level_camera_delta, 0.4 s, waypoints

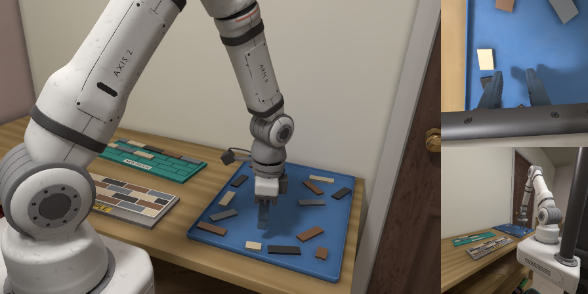R 114 494 692, 0 100 1, 11 -1 99, 31. Base. Camera 549, 2 42 91, 100 -4 0

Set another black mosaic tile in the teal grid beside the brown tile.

R546512449500491500500 B500500500
